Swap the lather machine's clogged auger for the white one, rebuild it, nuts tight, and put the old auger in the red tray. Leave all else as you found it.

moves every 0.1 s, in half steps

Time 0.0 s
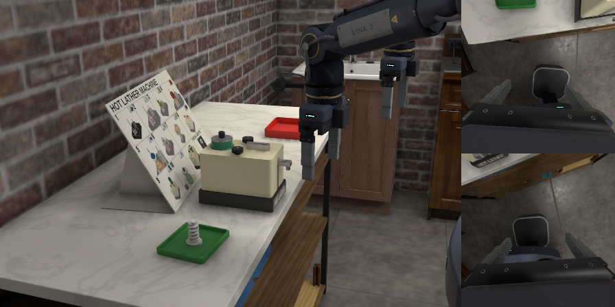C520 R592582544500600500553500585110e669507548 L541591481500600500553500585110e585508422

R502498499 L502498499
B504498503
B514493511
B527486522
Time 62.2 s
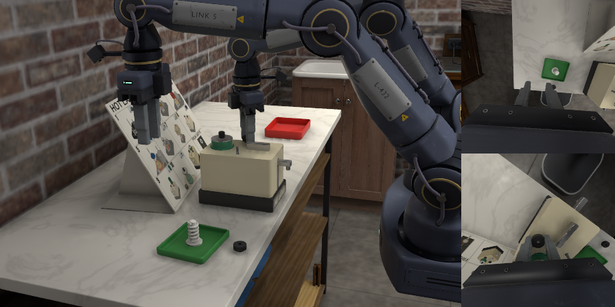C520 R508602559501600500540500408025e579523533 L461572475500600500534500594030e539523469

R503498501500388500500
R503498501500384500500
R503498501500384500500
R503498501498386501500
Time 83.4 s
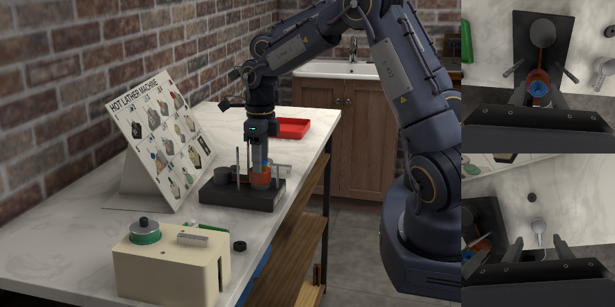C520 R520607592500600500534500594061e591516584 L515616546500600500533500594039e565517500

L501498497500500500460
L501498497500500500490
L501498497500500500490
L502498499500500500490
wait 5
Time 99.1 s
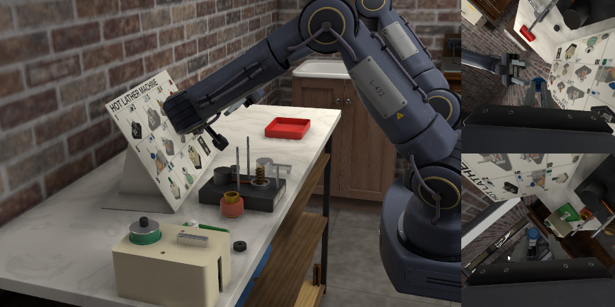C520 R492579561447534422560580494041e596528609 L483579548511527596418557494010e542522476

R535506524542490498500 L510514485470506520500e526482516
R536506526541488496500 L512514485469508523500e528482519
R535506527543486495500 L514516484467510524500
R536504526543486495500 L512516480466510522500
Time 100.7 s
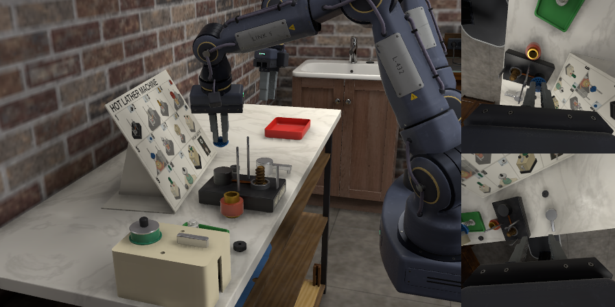C520 R522583586492599489542513590041e604513591 L492593532503597524401501511010e562515494

R529500521522482486500 L514516479466520509500
R520498512515488490500 L517532480470518507500
L519556485479514502500
L519570492487508500500
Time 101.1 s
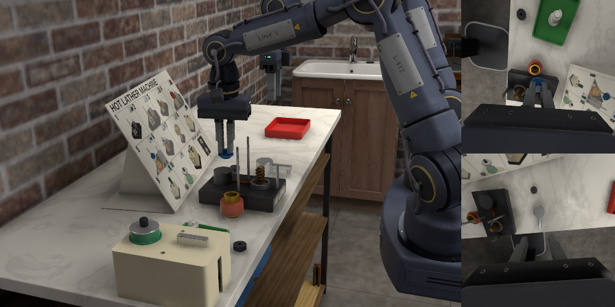C520 R526583589500600500534500594041e604512590 L495600528500600503403500524010e565517501

R502500499 L517566498494504501500
L512544498
L508520498
hold
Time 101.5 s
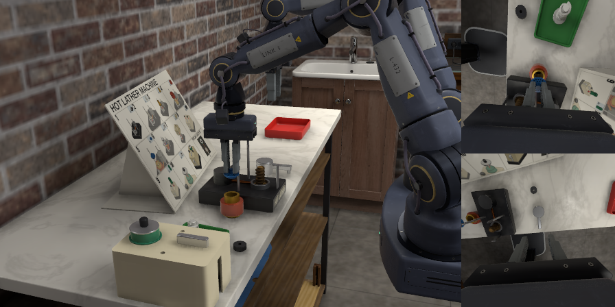C520 R526583589500600500534500594041e604512590 L497610528500600500403500526010e565519504

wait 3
R501498497
R502498495
hold
hold
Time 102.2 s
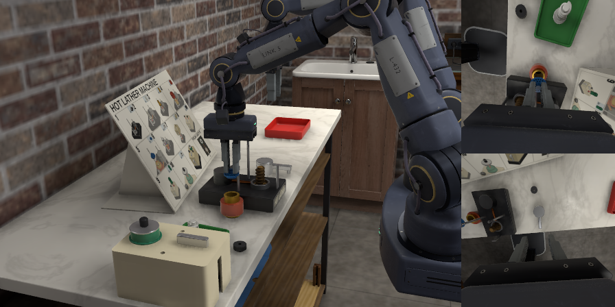C520 R526583589500600500534500594041e604512590 L497610528500600500403500526010e565519504

hold
R501500497 L501518497
L500538496
L500544496
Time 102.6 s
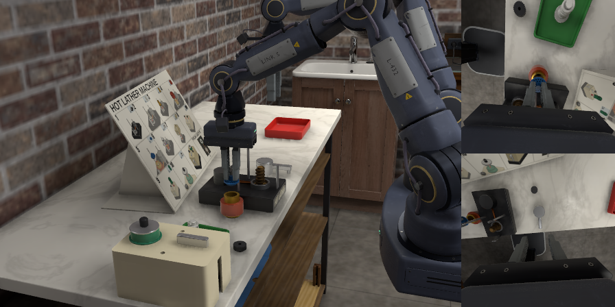C520 R526583589500600500534500594041e604512590 L497616528500600500403500526010e564520505

L501538497
L502528499
L502518499
L502514499
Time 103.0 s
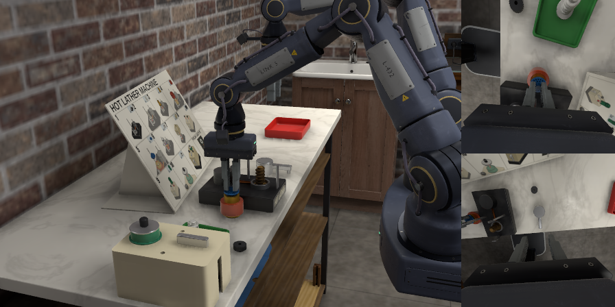C520 R526583589500600500534500594041e604512590 L497621528500600500403500526010e562522507

L502512499
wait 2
L501502497500500500540
L501502497500500500540
L501500497500500500540
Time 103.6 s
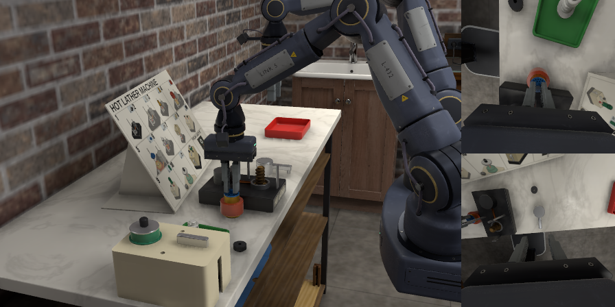C520 R526583589500600500534500594041e604512590 L497623528500600500403500526016e561523507

L502500499500500500540
L502500499500500500528
hold
hold
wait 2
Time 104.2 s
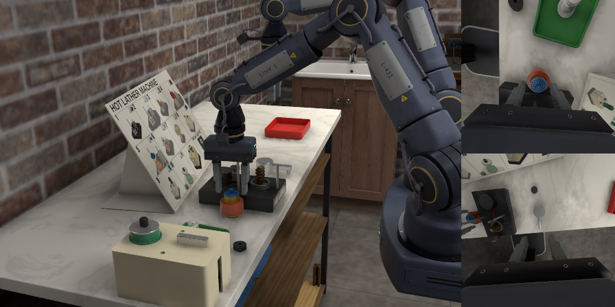C520 R526583589500600500534500594041e604512590 L497623528500600500403500526051e561523507

L502506499
L502514499
L502518499
L502516499
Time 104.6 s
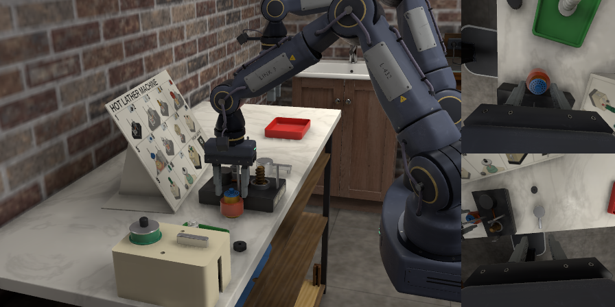C520 R526583589500600500534500594041e604512590 L497625528500600500403500526051e560524508

L502510499
hold
hold
L501500497501500502460
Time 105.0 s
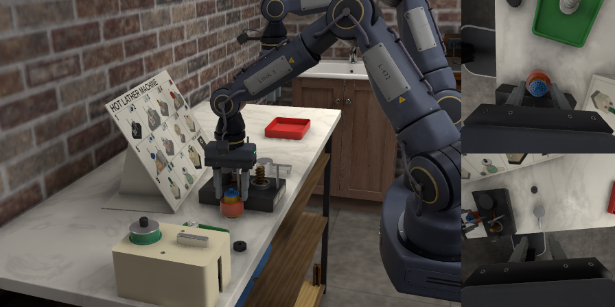C520 R526583589500600500534500594041e604512590 L497627528500600500403500526051e560525509

L501500497501500502460
L502498499500500500460
L502498499500500500460
L502498499500500500465
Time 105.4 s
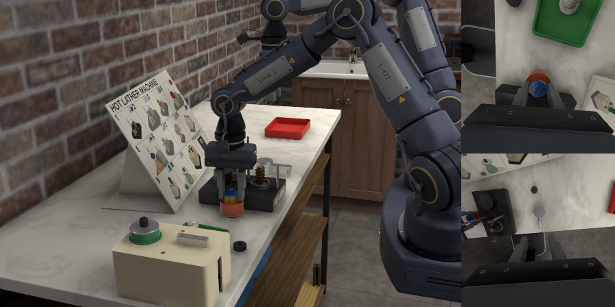C520 R526583589500600500534500594041e604512590 L497627528500600500403500526035e560525509

hold
hold
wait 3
L501484497
L501470497
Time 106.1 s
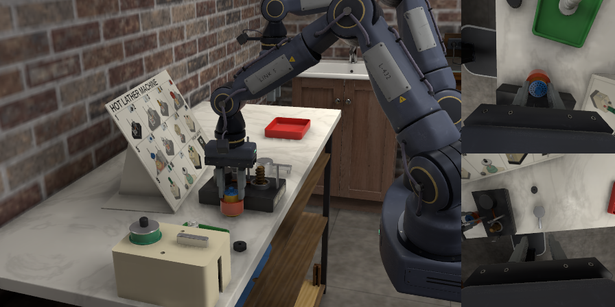C520 R526583589500600500534500594041e604512590 L497625528500600500403500526035e560524508

L502456499
L501448497
L493446488500510500500
R500500496501500502500 L483450473500524500500
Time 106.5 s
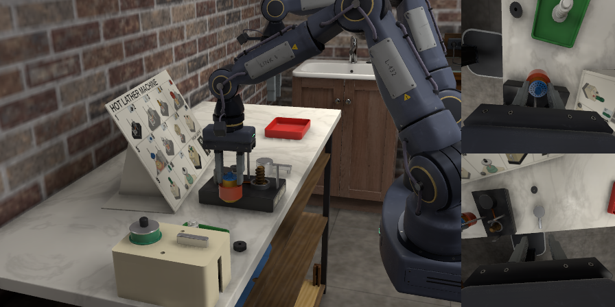C520 R526583589500600500534500594041e604512590 L496615526500600500405500531035e562521505

R492514472504500507500 L470446452500540500500
R485528447506500515500 L460442437500554500500
R479542425508500520500 L455440427500562500500
R472548413509500525500 L455440427500564500500e474490446
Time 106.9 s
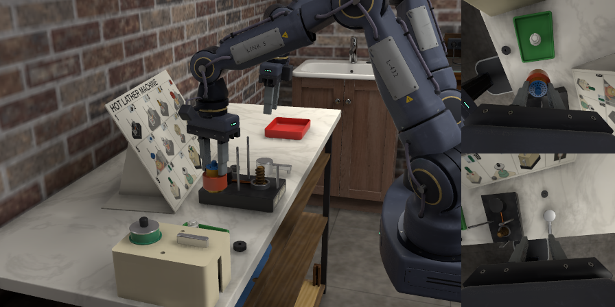C520 R522590576488599505534500594041e604511587 L487603513500600500425500566035e558517493

R470552409510500527500 L454442429500562500500e475496452
R470552409510500527500 L454442429500564500500
R472552408510500527500 L456440428500564500500
R473550410509498525500 L456440429500564500500
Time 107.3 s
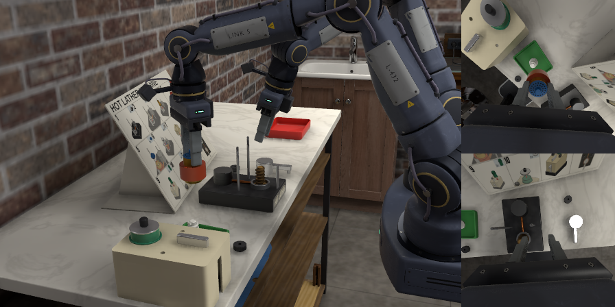C520 R515602557470595512534499594041e598511580 L477591498500600500464500593035e553516482

R479542425507498521500 L454440429500564500500
R484532443505500518500 L454440429500564500500
R491516471 L454440429499564503500
L458444434499560503500
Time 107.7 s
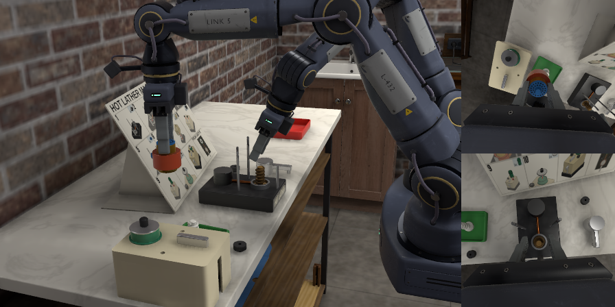C520 R512608547461591515534499594041e592511571 L466579482500600500511500599035e546519473

R503498501 L467452445500550500500
L474464459500538500500
L487480480500522500500
L499492494
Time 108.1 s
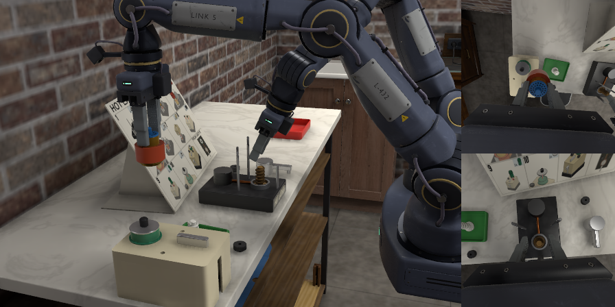C520 R512608547461591514534500594041e592511571 L461573475500600500534499594035e539523469

hold
R503498501
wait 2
L504496503
R502498504 L505496504
hold
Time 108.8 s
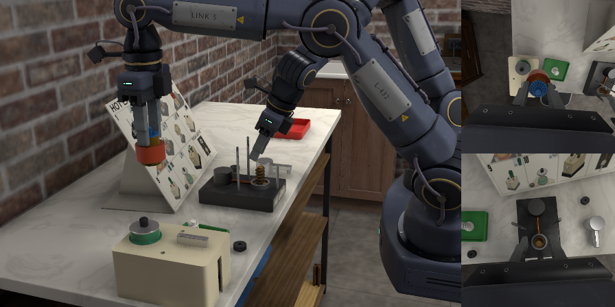C520 R512608547461591514534500594041e592511571 L462573475500600500534500594035e539523469

hold
hold
R501518502
R500538500
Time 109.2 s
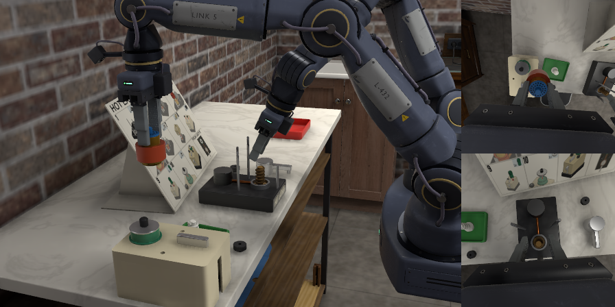C520 R512609547460591514534500594041e592512571 L462573475500600500534500594035e539523469

R500550500e469514492
R503554501e469516492
R503544501e474512489 L503496501
R504532500e481508490
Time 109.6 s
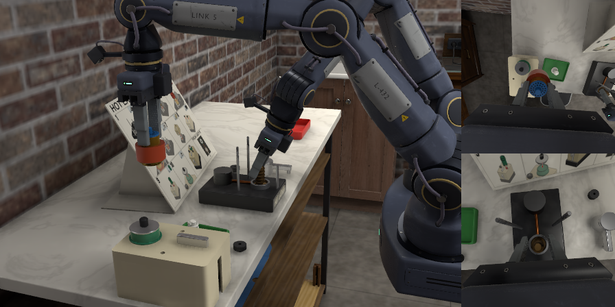C520 R511620547461591514534500594041e586515569 L461573475500600500534500594035e539523469

R503514501
R503506501
hold
R503498501501500502460
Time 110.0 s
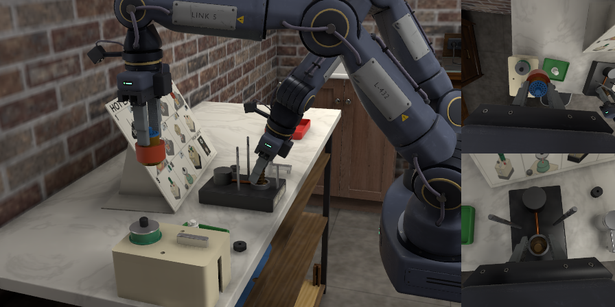C520 R511622547461591514534500594041e584515568 L461573475500600500534500594035e539523469

hold
hold
hold
hold
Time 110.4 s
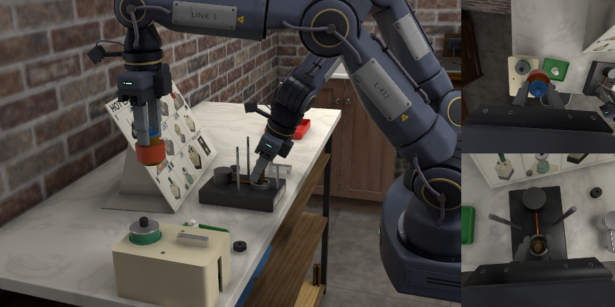C520 R511622547460590515534499594024e584515568 L461573475500600500534500594035e539523469

hold
hold
hold
R503478501
R504458503
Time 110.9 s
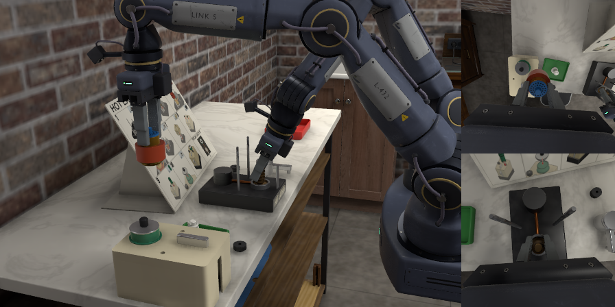C520 R511620547460590515534499594023e585515568 L461573475500600500534500594035e539523469

R508460516
R514478535500502500500
R525494564498504501500
R534504586500504500500
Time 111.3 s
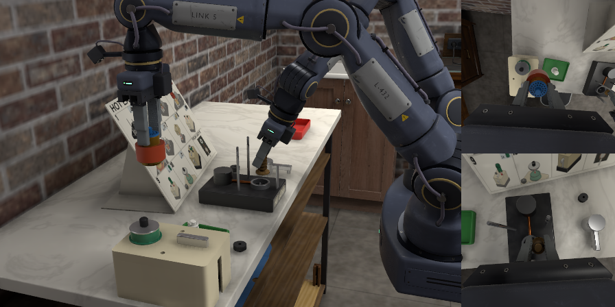C520 R514615554460590515535500594023e592512574 L461573475500600500534500594035e539523469

R541508598500506500500
R542510600500506500500
R541512603500506500500
R539512599500506500500
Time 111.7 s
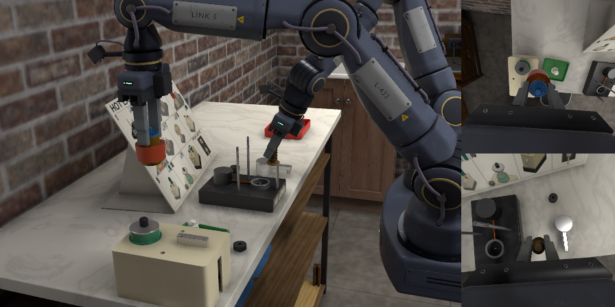C520 R522617576460590516538500592023e601511582 L462573475500600500534500594035e539523469

R541512598502506499500
R540512597502506499500
R539520595500506500500
R534528582
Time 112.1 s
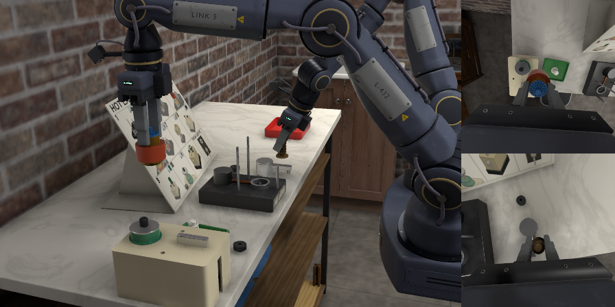C520 R530621597462591518542500591023e607511589 L462573475500600500534500594035e539523469

R521540552500504500500
R509548522
R502542504
R502528499500498500516
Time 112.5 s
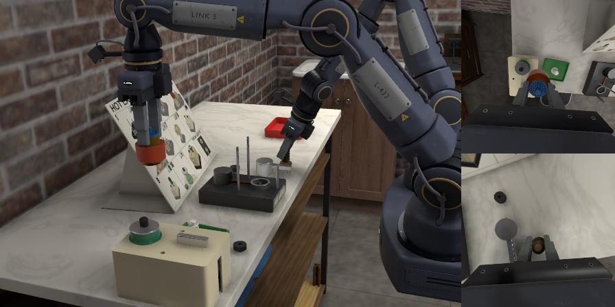C520 R533630604462591519544500590023e601513590 L461573475500600500534500594035e539523469

R504514498
hold
hold
hold
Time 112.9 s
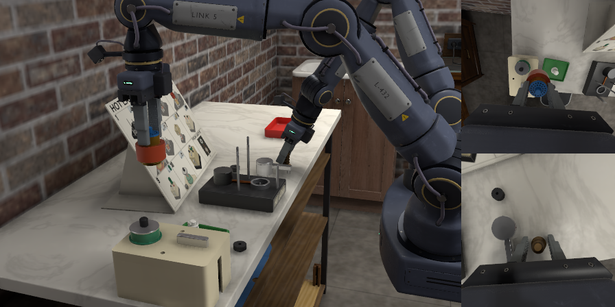C520 R533632604462591518543500590039e599514589 L462573475500600500534500594035e539523469

hold
hold
R502482499
R502466499
R503452501
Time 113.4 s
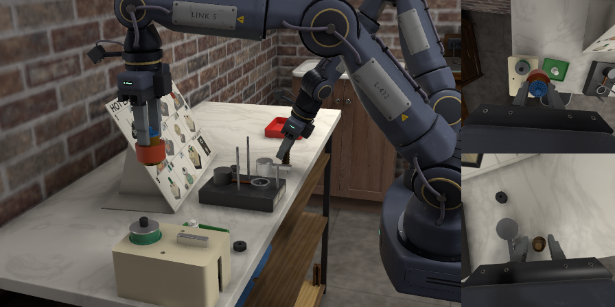C520 R533628604462591518543500590039e603513591 L462573475500600500534500594035e539523469

R503442501
R502422499
R500408496
R495400487500498500500
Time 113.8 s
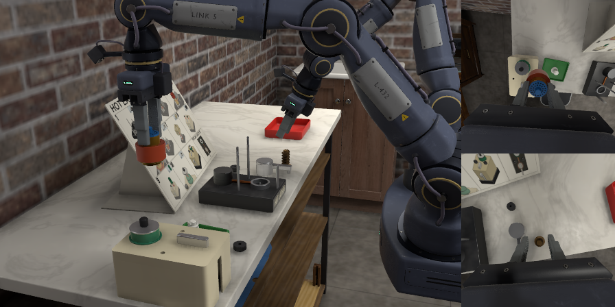C520 R533610603462591518543500590039e616510591 L462573475500600500534500594035e539523469

R487402475500496500503
R477410456499490498500
R467424438501486497500
R460448424501484497500
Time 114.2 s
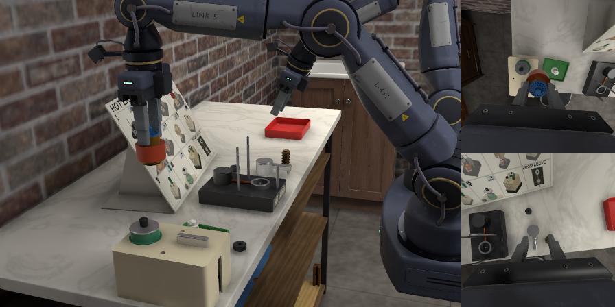C520 R527593593462591515536499593042e622508588 L462573475500600500534500594035e539523469

R455466411499480498500
R453482407499480498500
R452492405499480498500
R451498404499478498500
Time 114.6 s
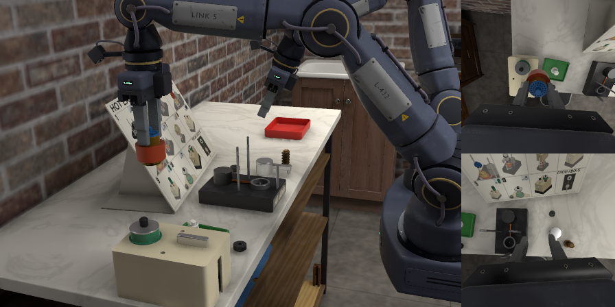C520 R516589573462592509521499598042e613509587 L462573475500600500534500594035e539523469

R451500404499478498500
R450498404498478501500
R451498406498480501500e432518482
R453498407500480500500
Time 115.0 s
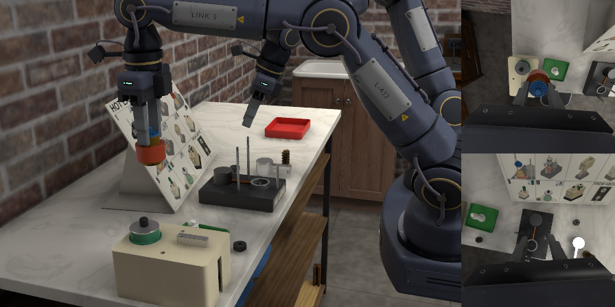C520 R505589552461592502506500600042e598512583 L462573475500600500534500594035e539523469

R452500405500478500500
R452500405498478501500
R451498404499478503500
R452498405499480503500
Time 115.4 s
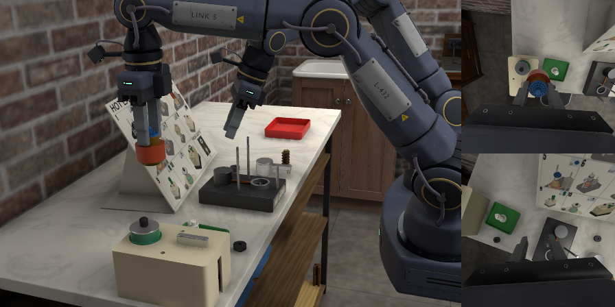C520 R495589532461592496490500599042e584516575 L461573475500600500534500594035e539523469

R451498404499480503500
R451500404497478504500
R452502405497478504500
R454510409499480503500
